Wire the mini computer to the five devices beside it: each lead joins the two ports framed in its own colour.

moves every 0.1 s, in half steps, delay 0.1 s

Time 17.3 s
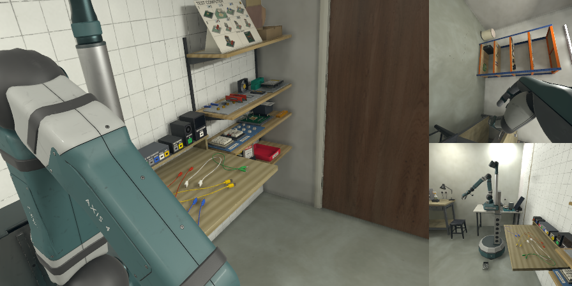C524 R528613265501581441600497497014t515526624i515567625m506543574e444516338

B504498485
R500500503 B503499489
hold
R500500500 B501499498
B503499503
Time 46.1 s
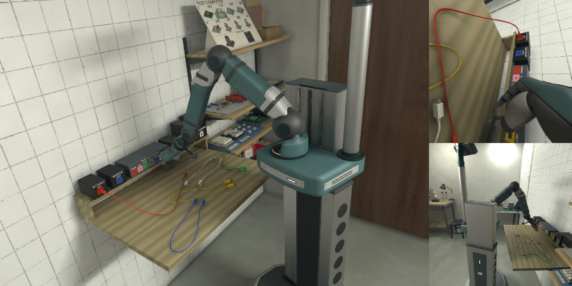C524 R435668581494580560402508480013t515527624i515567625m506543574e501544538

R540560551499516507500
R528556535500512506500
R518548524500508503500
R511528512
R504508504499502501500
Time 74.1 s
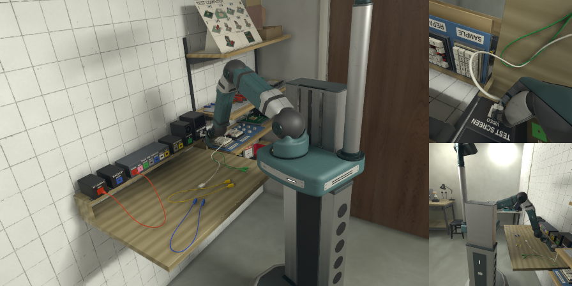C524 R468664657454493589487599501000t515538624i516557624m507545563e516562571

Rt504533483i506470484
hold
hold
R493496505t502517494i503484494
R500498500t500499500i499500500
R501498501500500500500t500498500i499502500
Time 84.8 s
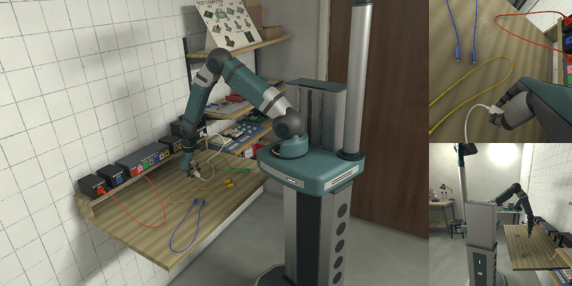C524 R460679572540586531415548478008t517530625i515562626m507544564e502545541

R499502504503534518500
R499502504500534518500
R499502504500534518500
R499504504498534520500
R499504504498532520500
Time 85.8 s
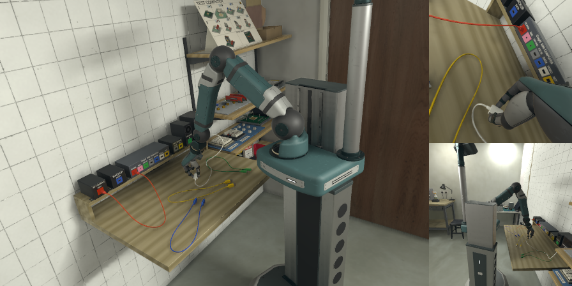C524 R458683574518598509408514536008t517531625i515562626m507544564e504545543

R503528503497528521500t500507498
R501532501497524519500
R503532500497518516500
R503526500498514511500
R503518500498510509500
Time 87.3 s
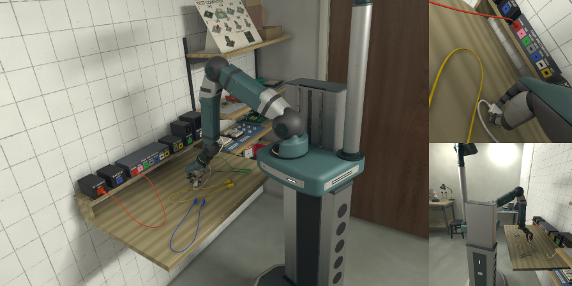C524 R458692574506598521405499533008t516531625i515563626m507544567e498554547

R501504496522470493500
R501504496524472494500
R501506496524472497500i501493498
R502506494525474498500t500505499
R502506494527474500500m500500499
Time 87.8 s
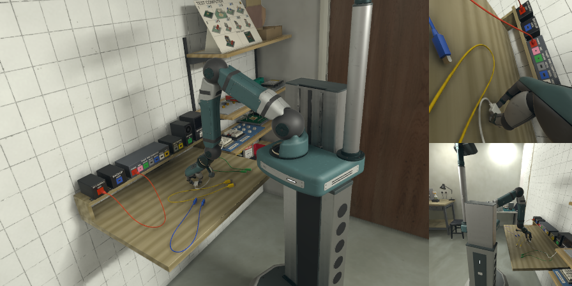C524 R458692573501589545400500504008t516531625i516562626m507544567e496556546

R502506494528476501500t501506499
R501506496530476502500
R502508494530478502500
R504508496531480504500
R504508496532482507500
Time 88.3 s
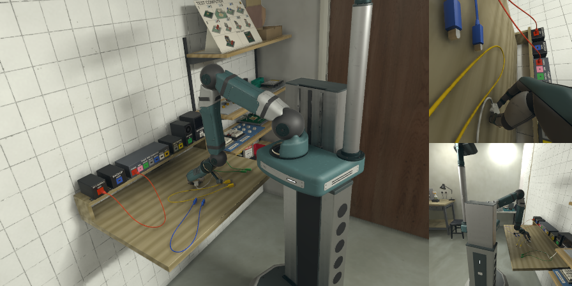C524 R458692573488574566402500483008t515531625i516562626m507544567e492563546

R503508497532484507500
R503506497527486505500
R501506496520490504500
R501504499511494502500
R500502500504498501500
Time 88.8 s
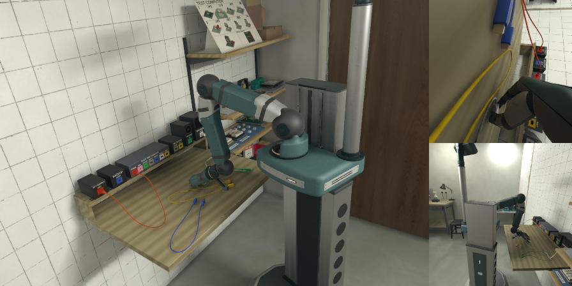C524 R458693573477558578404501472008t515530625i516562626m507544567e488571548

hold
hold
R500468500t502510497i501489497
R500434500t503515495i502485495m500500499
R500408500t502511496i502489496m500500497
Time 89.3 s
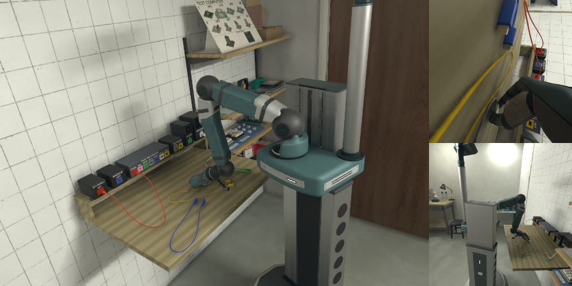C524 R458688573477557579404500472007t516531625i515562626m507544567e490564546

R500396500t501507498i501492498
R499390501i501493498
R495390503503500500500
R486394507503498500500m499500500
R469400510503498500500
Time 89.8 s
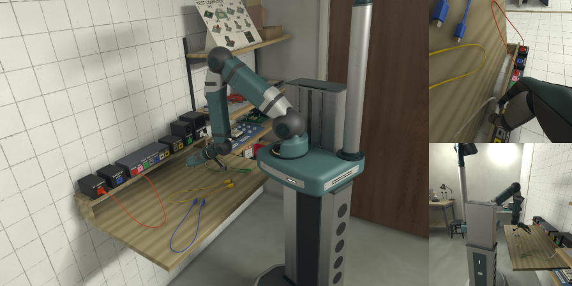C524 R457660573476557579404501471008t517530625i515562626m507544564e508537535

R443428519504496501500
R422458527506494502500t500509498i501491497
R421484529506494502500t501511497i502490497
R436496521506496502500t501508498i501493498
R465500509t501510498i501492498
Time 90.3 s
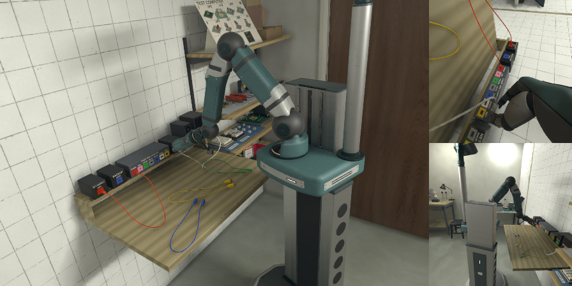C524 R441647579473553580406501467008t517530625i516561625m506544564e511534532

R487500502501498501500t501508498i501493498m500501499
Rt500508498
R500500497m500500501
hold
hold
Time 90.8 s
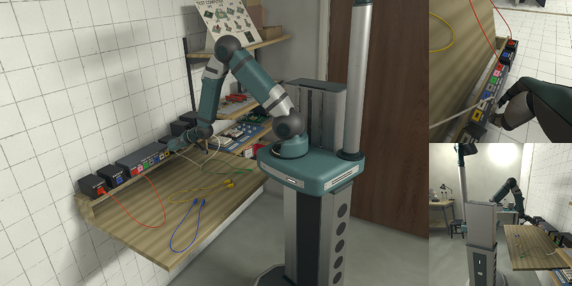C524 R438646580471552581406501466008t517530625i516562625m506545564e510535532

B498500503
B491500513
B479499529
R503498500 B468499546
B459498558
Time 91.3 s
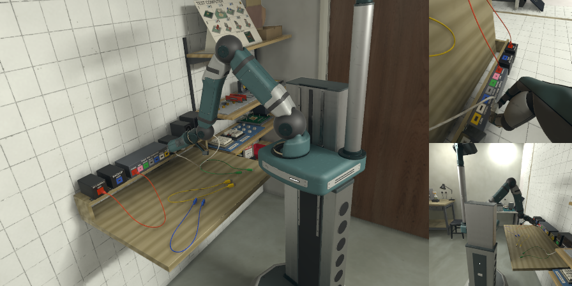C524 R439646574465552578409501459008t516530625i516562625m506545564e515535532

B454497566
B452497568
R500500500 B455497562
B460498555
B470499542
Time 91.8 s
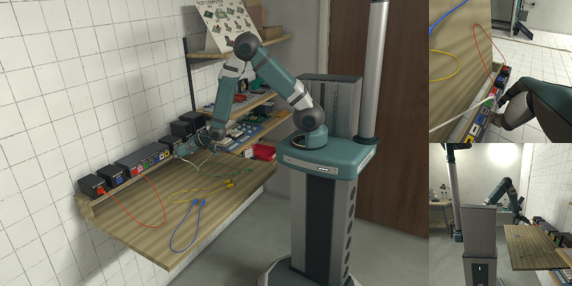C524 R447646558448552568420500440008t516530625i516562625m506545564e530535535

B481499527
R499500499 B491500512
R497500500 B492500501
R499500501 B485500497
B473500497
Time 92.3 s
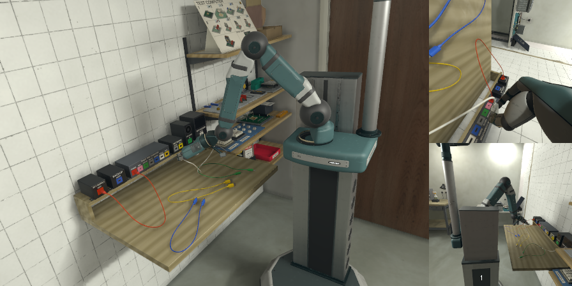C524 R450646556444552565424501435008t516530625i516562625m506545564e535534538

B462500496
B452500494
B445500493
B439500493
B435500493
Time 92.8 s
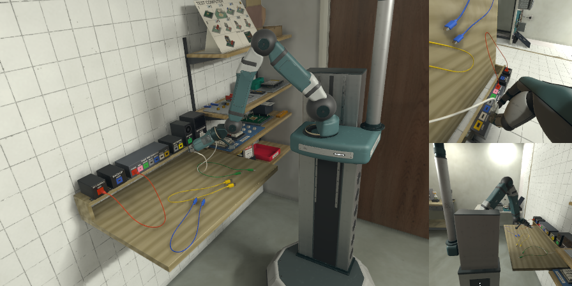C524 R464646578445552566423501436008t516530625i516562625m506545564e550534561

B433500493
B433500493
B435500493
B439500493
B444500494
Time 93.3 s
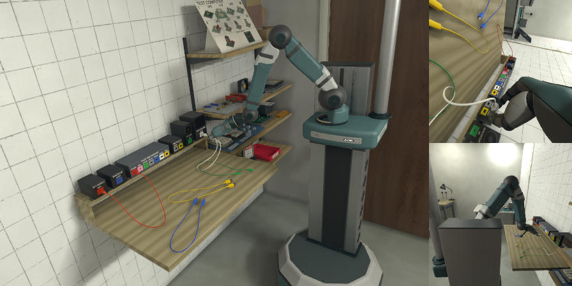C524 R486646610447552567422500438008t516530625i516562625m506545564e571534591

B452500495
B461500495
B471500496
B482500498
B492500500
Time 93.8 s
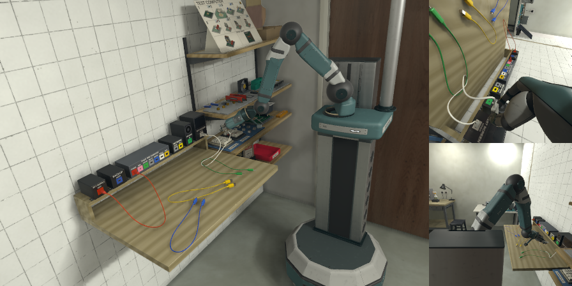C524 R499646630448552568421500439008t517530625i516562625m506545564e583534607

hold
hold
hold
hold
hold
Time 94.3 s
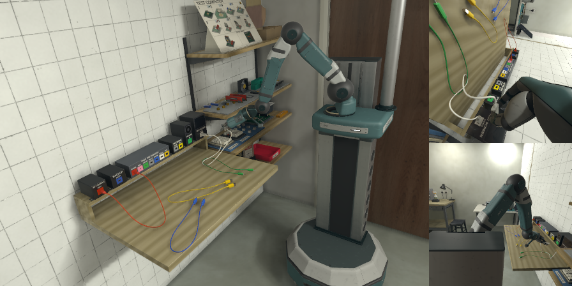C524 R500646631448552568421500439008t517530625i516562625m506545564e583534607

hold
hold
hold
R475500483500496500500
R450500463500490500500
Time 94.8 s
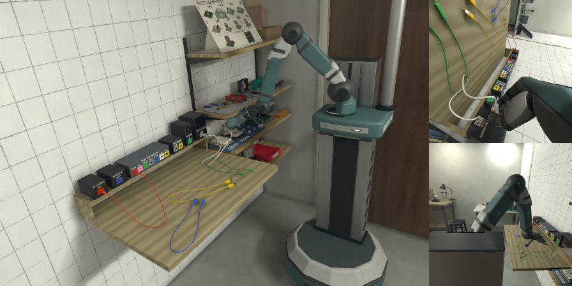C524 R496646628446552567422500437008t516530625i516562626m506545564e582535607

R430500449500488500500
R422500444500488500500
R417500440500486500500i501492498
R415500436500486500500t501510498i501490497m500500499
R415500436499488501500t501511497i501489496
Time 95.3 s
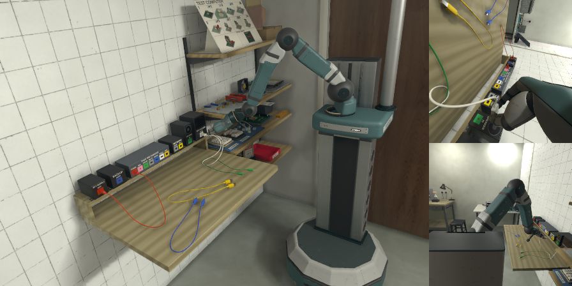C524 R474647613439552560430501429008t517530625i515562625m506545564e575541601

R417498437499488501500t501513497i502487496
R417500437500488500500t501514496i502486496
R417502434500490500500t501516495i502485495
R417504437500490500500m500501499
R417506437500490500500
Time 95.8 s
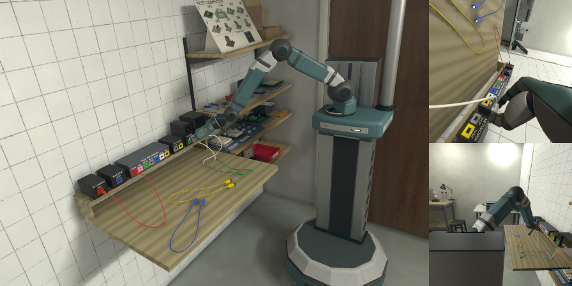C524 R452647597434552555437501423007t517531625i515561626m506545563e566552595

R416512439499492501500
R417522443499492501500
R428544455
R440562471500496500500
R456566493500500500500
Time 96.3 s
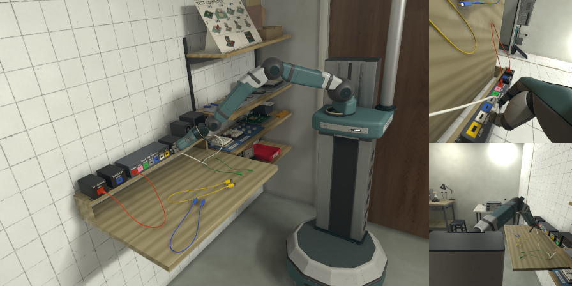C524 R433656587432552551440501420007t517531625i515561626m506545563e555572590

R467556511
R473534519500502503500
R474512520500502503500
R482502514500502500500t501513496i502487495
R491500508t500508498i501491497
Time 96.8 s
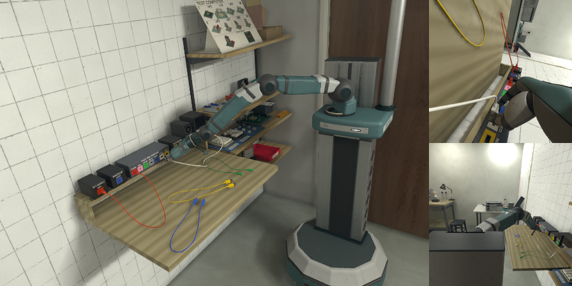C524 R426664591433552553439501421008t517531625i515561625m506545563e552586592

R496498502t500507498i501493498
Rm500499501
hold
hold
R492500503500500503500
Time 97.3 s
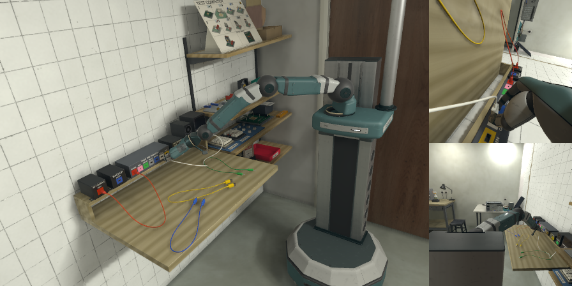C524 R425664591433552553439501421008t517530625i515562625m506544563e552586592

R484500509502500504500
R482500511
R486500509501500501500
R493496507500500503500
R498494506500500503500
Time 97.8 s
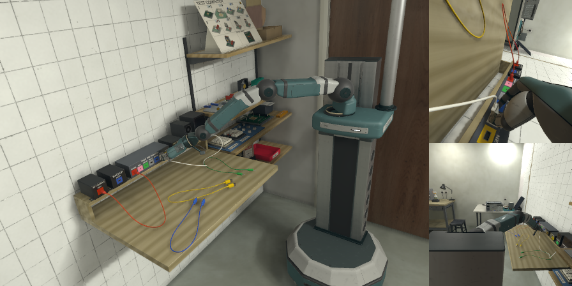C524 R422664593432550554438500421008t517530625i515562625m506544563e551591593

R498490506502500504500t500508498i501491497m500500501
R500490506502500504500t500510498i502490497
R500496503t500508498i501492497
R500500503499500499500t500510498i501490497m500501499
Rt500507498i501492498
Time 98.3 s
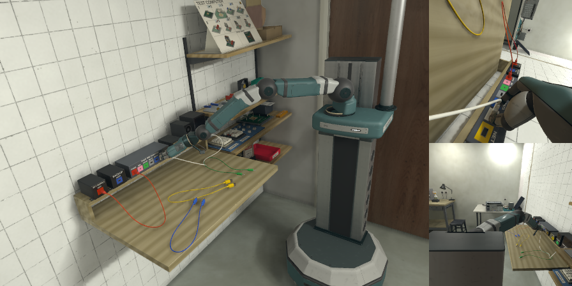C524 R422662594431548554438500421008t516530625i515562625m506545564e551590593

R499500501
Rt501509498i502491498
Rt501510498i502489497
R500502503t501515496i502485495
R500504503t502524491i504477490m500499501
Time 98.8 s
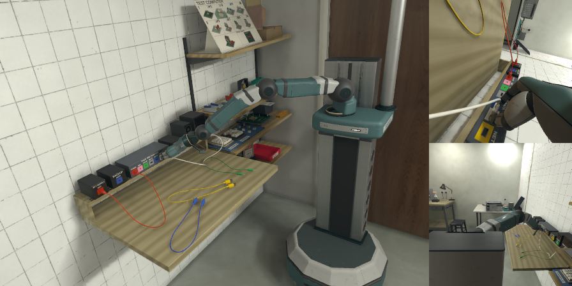C524 R422662594431549554438500421008t516531625i516561625m506545563e551590593

R500506503t503534485i506467483
R499506504500500500500t503531487i502469485
R499504504t503532486i500468483m500500499
R494500510500502500500t505534485i504467483m500501499
R488500516t506534485
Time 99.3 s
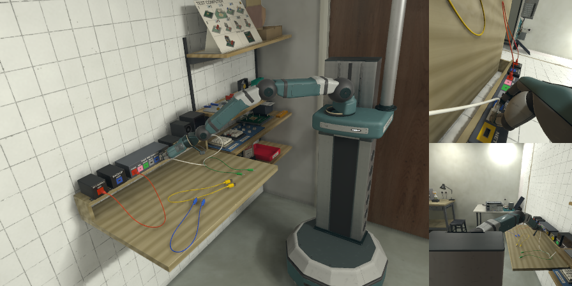C524 R422663594431549554438500422006t516532625i516561625m506545563e551591593

R484500518
R483500519500502500500
R487500518
hold
R494502513
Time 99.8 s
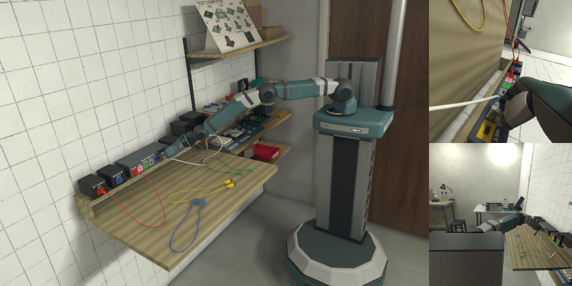C524 R420663596432549555437500422006t519532624i516561625m506545563e550594594

hold
Rt501525490i504474489
R498500506t500509497i501491497
R501500501t500499500i500501500
R500500500t500496500i499502500
R501500499500500500500t500494500i500503500
R500500500t498492500i499506500m500498503
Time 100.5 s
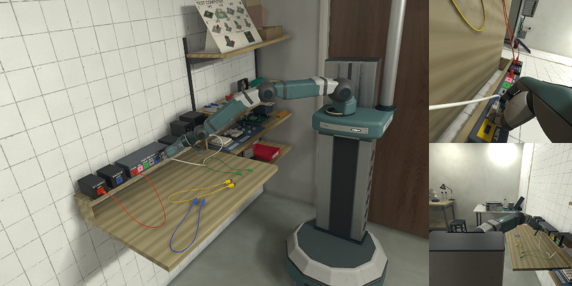C524 R420663596432549555437500422012t519529624i516565626m506545563e550593594

Rt497495500i499506499m500499506
R501500499i499504500m500500506
R501498496t498500500m500500506
R515488486500498500500i500499500m500500502
R531474477m500500502
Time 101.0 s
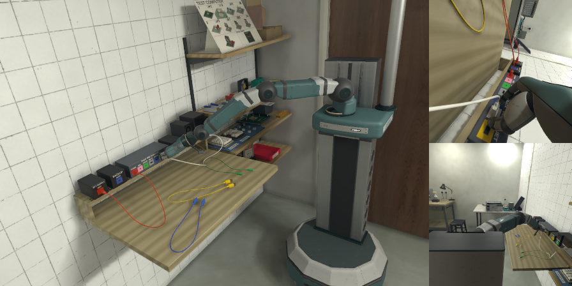C524 R420663595432549554438500422019t515524624i515571625m506544570e551591593

R545452468494498500500m500500502
R553436461491498498500t500504500i500495500m500500504
R560430465492498491500i500496500
R562434475497498482500t500501500i501500500
R559452485507494474500t500507499i501494499m500500499
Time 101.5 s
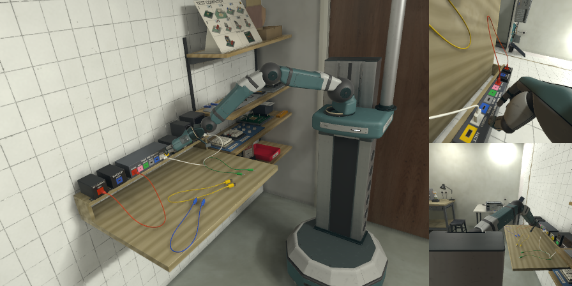C524 R434648586432554550439498420013t515527624i515567625m507544574e559565590

R553474494517490469500t499500500i499500500m499500500
R548488500519488466500t500507498i500493498m500500499
R546492503519488466500t500499500i500502500m500500501
R546492506519486469500t501504499i501496499m500500499
R544494504519484469500t501508498i501492498m500500497
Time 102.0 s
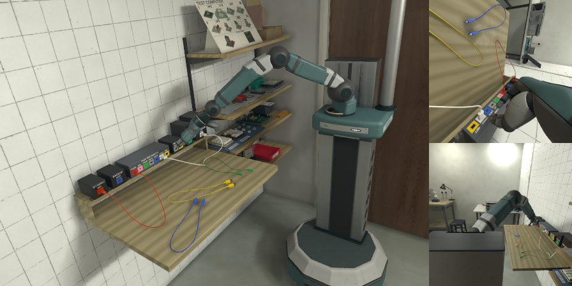C524 R449643585444564553453529417007t515531623i516563624m506544574e565553590

R541496505518484468500t501511497i501489497
R540500506517484469500t500494502i499505502m500500502
R542500507515482468500t499490503m500500502
R542500507515482468500m500500502
R539500508514482469500m500500501
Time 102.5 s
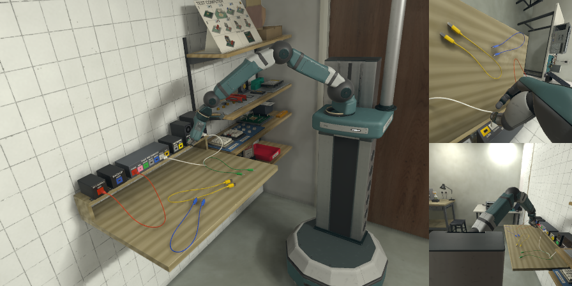C524 R460643586454569555476550417008t515530624i516563625m506544573e567551589

R539502508512480468500t500499500
R539502508512480468500
R539502508511480470500
R540502509509480468500
R540502509508480467500
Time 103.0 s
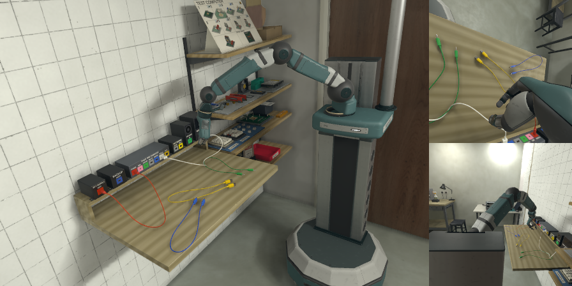C524 R471643588463575556508562422010t515529624i515565626m506544574e566552589

R539502508507480468500
R539504508505478470500
R537504509504478469500
R537502509502478467500
R539502508502478467500
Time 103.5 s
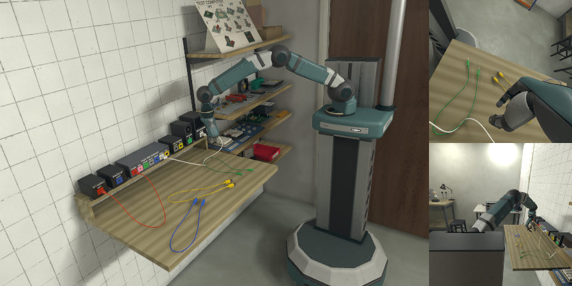C524 R482644590475581553541559430010t515529624i515565626m506544574e563556589

R539504508499480467500
R539504508499480467500
R539504508498480466500
R539502508497480468500
R539502508495480466500
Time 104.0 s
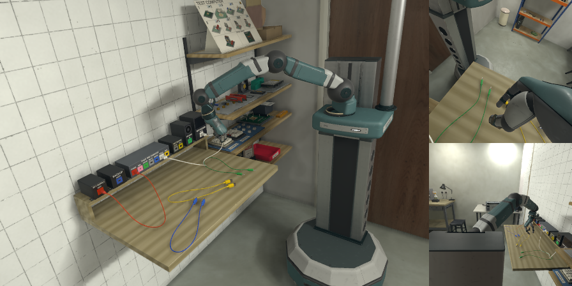C524 R493645592490587549570541441010t515529624i515565626m506544574e560562590

R539502508494482468500
R536504508492484469500
R532504507493486472500
R523502504494490479500
R513500501498494487500
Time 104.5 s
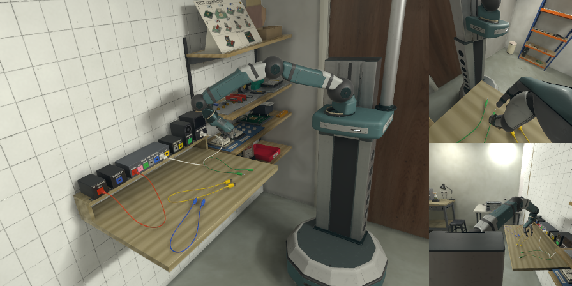C524 R503646594507590543586516451010t515529624i515565626m506544574e557568590

hold
hold
R500500500500500500500
hold
B506500500
B517500500
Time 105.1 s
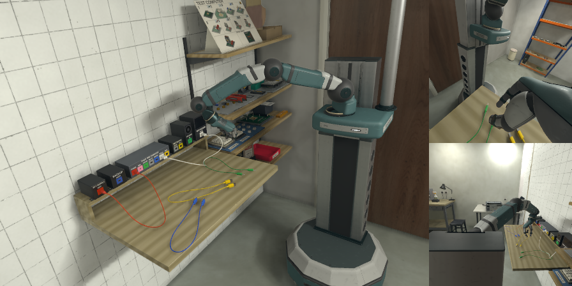C524 R504646594510590542587512453010t515529624i515565626m506544574e556568590

B529500500
B539500500
B548500500
B556500500
B562500500
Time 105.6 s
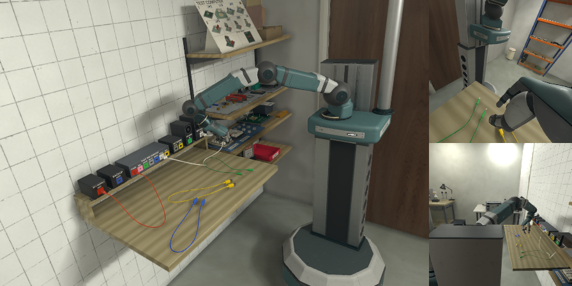C524 R493646579510590542587512453010t515529624i515565626m506544574e543568572

B565500500
B566500500
B564500500
B561500500
B556500500
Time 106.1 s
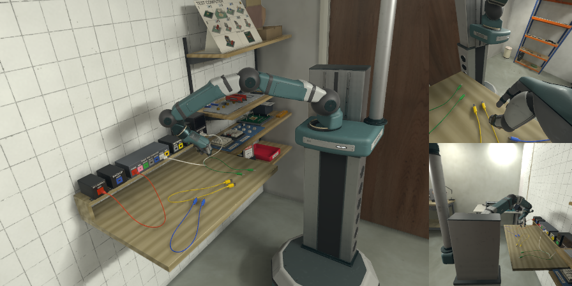C524 R471646552510590542587512453010t515529624i515565626m506544574e521568545

B549500500
B539500500
B529500500
B517500500
hold
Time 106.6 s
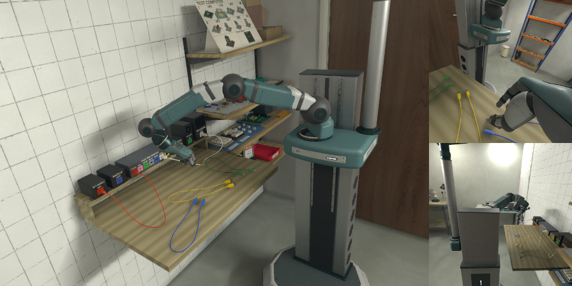C524 R457646534510590542587512453010t515529624i515565626m506544574e510568530

hold
R503516500 B500500500
R500538494500498500500
R498560487500496500500
R498572487499496501500
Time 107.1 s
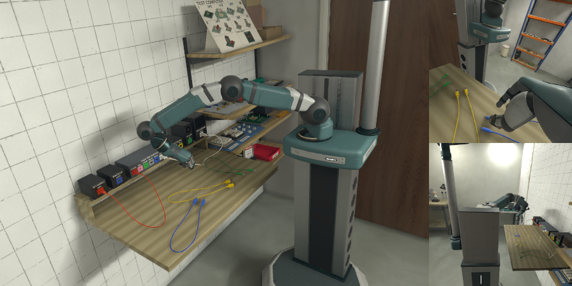C524 R457651533510590542588512453010t515529624i515565626m506544574e508572529

R499578489499496501500
R498582487499496501500
R499580489
R501570490499496501500
R501556490
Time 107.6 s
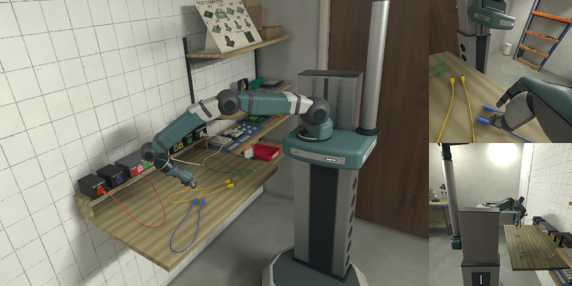C524 R457674529508591542589512457010t515529624i515565626m506544574e505585526

R499544492
R498524496
R500508500
hold
hold
